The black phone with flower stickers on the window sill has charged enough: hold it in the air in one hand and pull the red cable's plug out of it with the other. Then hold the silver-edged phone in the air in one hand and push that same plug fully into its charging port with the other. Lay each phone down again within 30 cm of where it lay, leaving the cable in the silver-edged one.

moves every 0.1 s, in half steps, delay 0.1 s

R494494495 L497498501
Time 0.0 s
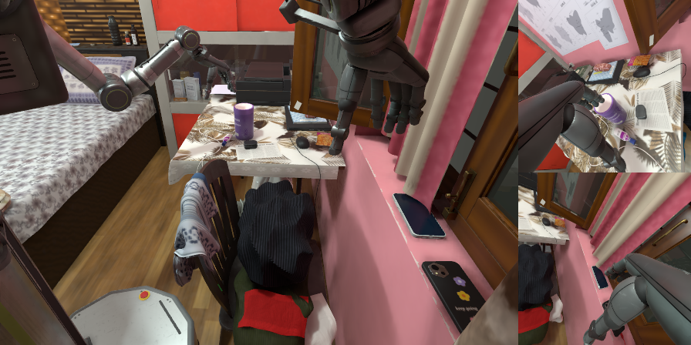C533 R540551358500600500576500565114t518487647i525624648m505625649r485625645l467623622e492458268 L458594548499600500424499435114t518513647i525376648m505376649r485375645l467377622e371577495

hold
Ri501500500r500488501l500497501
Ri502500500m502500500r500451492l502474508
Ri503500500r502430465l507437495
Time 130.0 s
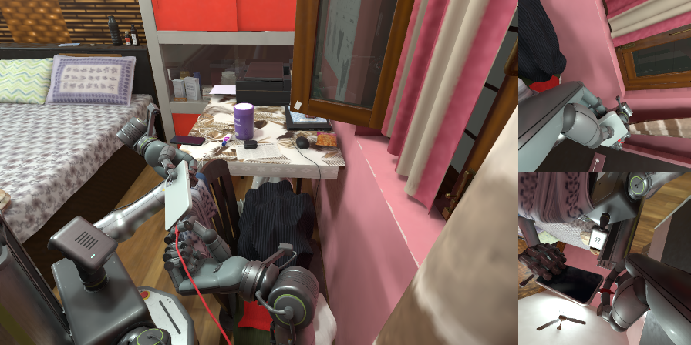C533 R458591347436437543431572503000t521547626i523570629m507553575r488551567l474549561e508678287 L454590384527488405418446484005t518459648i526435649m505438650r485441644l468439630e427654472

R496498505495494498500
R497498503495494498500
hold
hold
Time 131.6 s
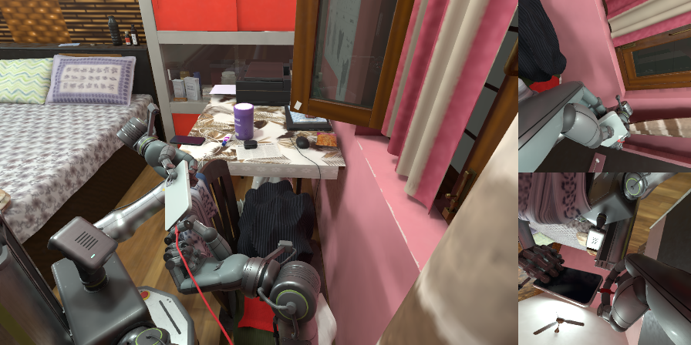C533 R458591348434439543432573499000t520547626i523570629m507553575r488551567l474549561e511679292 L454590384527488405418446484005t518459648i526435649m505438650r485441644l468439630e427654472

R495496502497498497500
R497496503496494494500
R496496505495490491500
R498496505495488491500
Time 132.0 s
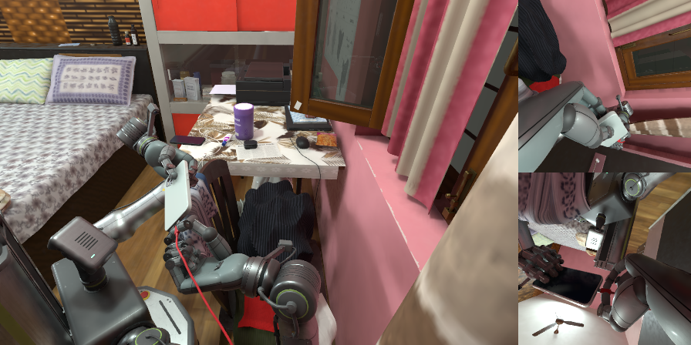C533 R458591348433440543432574497000t520547626i523570630m507553575r488551567l474549561e512678294 L454590384527488405418446484005t518459648i526435649m505438650r485441644l468439630e427654472

R497494507490492493500
R495494506487496494500
R495494506489496495500
R497496507495492496500
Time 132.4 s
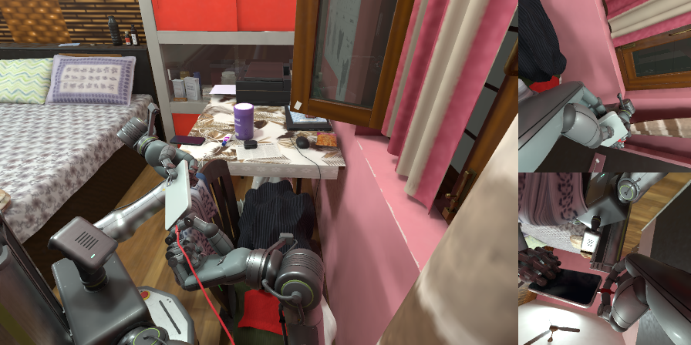C533 R458591348429444542435576491000t520547626i523570630m507553575r488551567l474549561e516677302 L454590384527488405418446484005t518459648i526435649m505438650r485441645l468439630e427654472

hold
R494498508500498500500
Lt504478492r501502499
hold
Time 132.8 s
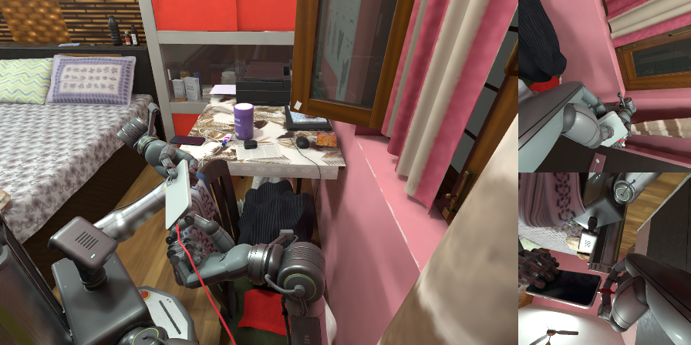C533 R458591349427446541437576487000t520547626i523571630m507553575r488551567l474549561e518676306 L454590385527488405418446484005t518460648i526436649m505438650r485441645l468439630e427654473

hold
hold
R495500502510508498500
R492502499518516499500
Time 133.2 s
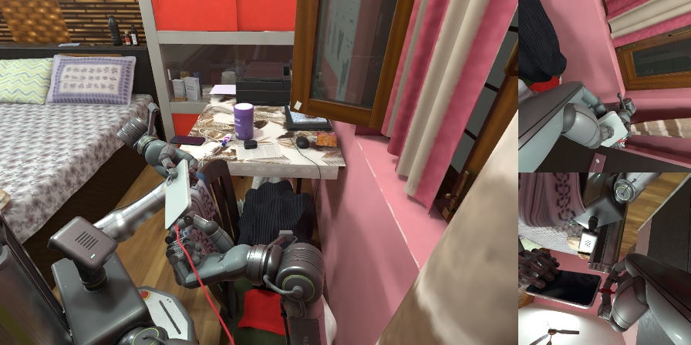C533 R458591349427446542436576488000t520547626i523571630m507553575r488551567l474549561e517676305 L454590385527488405418446484005t518459648i526435649m505438650r485441644l468439630e427654473

R492504494525524502500
R490504493526526505500
R492504494522522505500
R492502499516516503500
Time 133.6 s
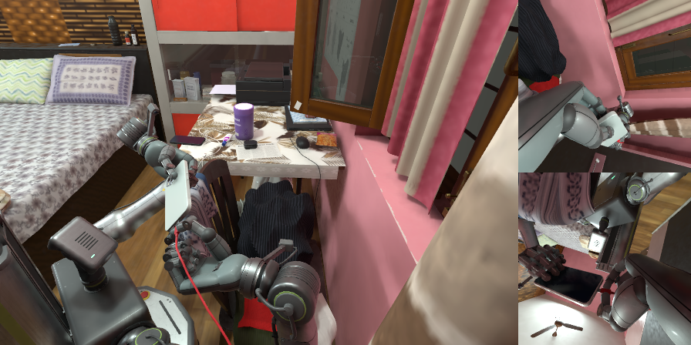C533 R458592347433439543434575505000t520547626i523570629m507553575r488551567l474549561e511678292 L454590384527488405418446484005t518459648i526435649m505438650r485441644l468439630e427654472

R494500499510510502500
hold
R496498500500502500500
R496498500496498498500
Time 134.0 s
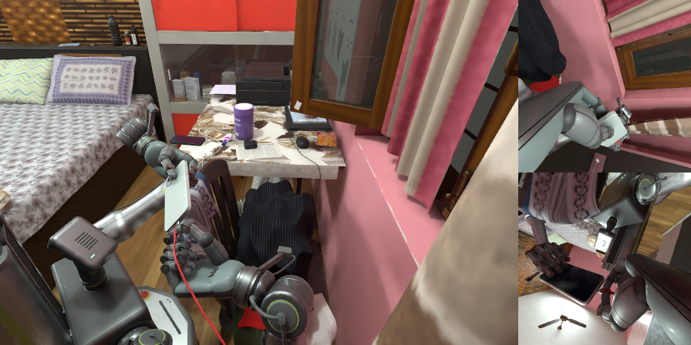C533 R457592347437435543434574513000t521547626i523570629m507553575r488551567l474549561e500677278 L454590384527488405418446484005t518459648i526435649m505438650r485441644l468439630e427654472

R496498500495496498500
R497498501493494497500
R497498503493492497500
R498496504493492497500
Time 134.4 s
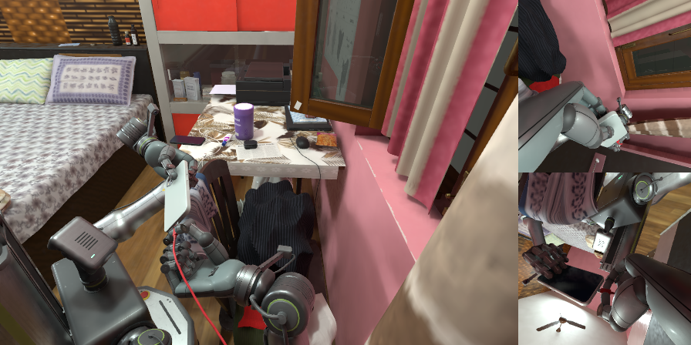C533 R457592347435437543434575510000t521547626i523570629m507553575r488551567l474549561e503677281 L454590384527488405418446484005t518459648i526435649m505438650r485441644l468439630e427654472

R498496505491490496500
R498494505489488495500
R498494505487486494500
R499494508487488494500
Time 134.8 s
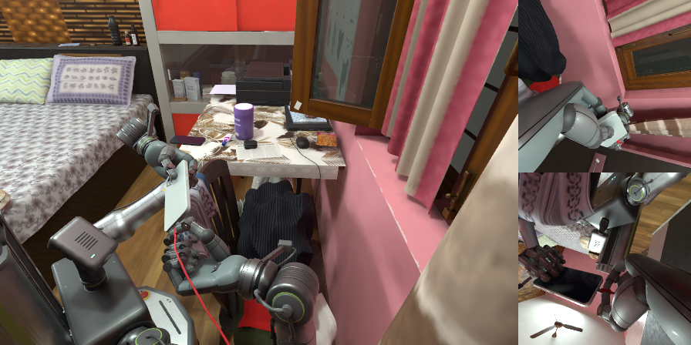C533 R457592348432441543435576502000t521547626i523570630m507553575r488551567l474549561e510678291 L454590384527488405418446484005t518459648i526435649m505438650r485441644l468439630e427654472

R496494509489488495500
R496494509491492496500
R495496506495494498500
R495496506
